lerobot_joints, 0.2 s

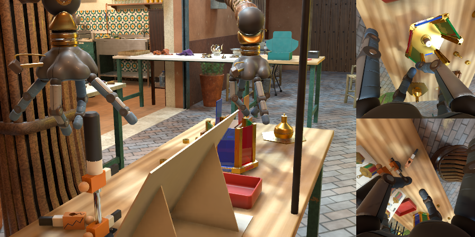R joints 89 89 -118 133 69 -71 -56, 417 -427 238, 0 0 -100, -25 97 0, 35, tips 0 -27 179, 146 0 157, 0 27 179, -146 0 158. L joints 31 77 -106 92 74 -76 101, 689 101 179, 2 4 -100, -80 -60 -3, 3, tips 0 12 178, 125 0 174, 0 -11 178, -129 0 171. Torso joints 521. Base. Camera 1033 -1124 474, -43 87 -24, 90 44 -2
{"right_j1.pos": 88.8, "right_j2.pos": 89.2, "right_j3.pos": -117.9, "right_j4.pos": 133.4, "right_j5.pos": 69.1, "right_j6.pos": -70.6, "right_j7.pos": -56.1, "right_grip.pos": 18, "right_thumb_x.pos": 0.0, "right_thumb_y.pos": -27.1, "right_thumb_z.pos": 178.7, "right_index_x.pos": 145.9, "right_index_y.pos": 0.0, "right_index_z.pos": 157.5, "right_middle_x.pos": 0.2, "right_middle_y.pos": 27.1, "right_middle_z.pos": 179.0, "right_ring_x.pos": -145.8, "right_ring_y.pos": 0.0, "right_ring_z.pos": 157.6, "left_j1.pos": 31.3, "left_j2.pos": 76.7, "left_j3.pos": -106.3, "left_j4.pos": 91.7, "left_j5.pos": 73.7, "left_j6.pos": -75.8, "left_j7.pos": 101.3, "left_grip.pos": 2, "left_thumb_x.pos": 0.0, "left_thumb_y.pos": 12.4, "left_thumb_z.pos": 177.6, "left_index_x.pos": 125.2, "left_index_y.pos": 0.0, "left_index_z.pos": 173.5, "left_middle_x.pos": -0.1, "left_middle_y.pos": -10.6, "left_middle_z.pos": 177.9, "left_ring_x.pos": -129.4, "left_ring_y.pos": 0.0, "left_ring_z.pos": 170.9, "t1.pos": 520.7, "forward.pos": 0.0, "left.pos": 0.0, "turn_left.pos": 0.0}

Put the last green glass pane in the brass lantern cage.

{"right_j1.pos": 88.8, "right_j2.pos": 89.1, "right_j3.pos": -118.0, "right_j4.pos": 133.5, "right_j5.pos": 68.9, "right_j6.pos": -70.6, "right_j7.pos": -56.0, "right_grip.pos": 18, "right_thumb_x.pos": 0.0, "right_thumb_y.pos": -26.6, "right_thumb_z.pos": 178.8, "right_index_x.pos": 145.7, "right_index_y.pos": 0.0, "right_index_z.pos": 157.6, "right_middle_x.pos": 0.2, "right_middle_y.pos": 26.6, "right_middle_z.pos": 178.2, "right_ring_x.pos": -146.2, "right_ring_y.pos": 0.0, "right_ring_z.pos": 157.5, "left_j1.pos": 35.7, "left_j2.pos": 78.8, "left_j3.pos": -106.1, "left_j4.pos": 97.5, "left_j5.pos": 74.7, "left_j6.pos": -77.0, "left_j7.pos": 98.7, "left_grip.pos": 10, "left_thumb_x.pos": 0.0, "left_thumb_y.pos": 19.7, "left_thumb_z.pos": 178.8, "left_index_x.pos": 135.2, "left_index_y.pos": 0.0, "left_index_z.pos": 166.7, "left_middle_x.pos": -0.1, "left_middle_y.pos": -20.0, "left_middle_z.pos": 179.1, "left_ring_x.pos": -137.1, "left_ring_y.pos": 0.0, "left_ring_z.pos": 165.2, "t1.pos": 521.9, "forward.pos": 0.0, "left.pos": 0.0, "turn_left.pos": 0.0}
